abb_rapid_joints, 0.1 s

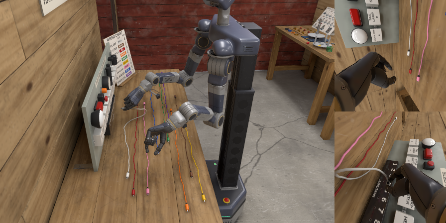R joints 15 24 -52 89 14 -45 -58, 572 15 918, 75 -14 -65, 17 98 -1, 1, tips 15 36 124, 16 59 126, 6 45 63, -10 43 56, -22 42 51. L joints 55 6 -7 114 27 -66 -89, 421 491 973, 33 69 -65, -90 43 0, 13, tips 15 -27 124, 15 -66 125, 6 -44 74, -10 -40 66, -21 -39 60. Torso joints 635. Base. Camera 408 1407 1733, -5 -85 -52, -100 6 0
T_ROB_R: MoveAbsJ [15.1,24.3,-51.6,88.6,14.2,-45.0,-57.7], vmax, fine, tool0;
T_ROB_R: g_MoveTo 1.1;
T_ROB_R: Set_thumb [15.2,36.1,124.1];
T_ROB_R: Set_index [16.0,59.3,125.5];
T_ROB_R: Set_middle [6.4,45.0,63.0];
T_ROB_R: Set_ring [-10.3,43.2,56.0];
T_ROB_R: Set_little [-22.0,41.9,51.2];
T_ROB_L: MoveAbsJ [54.9,5.5,-6.8,113.8,26.8,-65.8,-89.3], vmax, fine, tool0;
T_ROB_L: g_MoveTo 12.7;
T_ROB_L: Set_thumb [15.0,-27.2,124.4];
T_ROB_L: Set_index [15.1,-66.0,125.2];
T_ROB_L: Set_middle [6.2,-43.8,74.2];
T_ROB_L: Set_ring [-9.9,-40.5,65.8];
T_ROB_L: Set_little [-21.3,-39.0,59.7];
Set_torso [634.7];
Set_base [0.0,0.0,0.0];

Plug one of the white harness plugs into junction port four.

T_ROB_R: MoveAbsJ [15.9,31.2,-54.5,80.2,30.9,-39.8,-69.6], vmax, fine, tool0;
T_ROB_R: g_MoveTo 0.0;
T_ROB_R: Set_thumb [17.2,52.7,118.2];
T_ROB_R: Set_index [18.6,43.3,119.6];
T_ROB_R: Set_middle [6.4,45.0,62.9];
T_ROB_R: Set_ring [-10.4,43.4,55.6];
T_ROB_R: Set_little [-21.3,41.1,50.9];
T_ROB_L: g_MoveTo 12.6;
T_ROB_L: Set_thumb [14.8,-26.8,124.1];
T_ROB_L: Set_index [14.4,-66.3,125.0];
T_ROB_L: Set_middle [6.1,-43.5,74.8];
T_ROB_L: Set_ring [-9.9,-40.5,65.9];
T_ROB_L: Set_little [-21.1,-39.0,59.8];
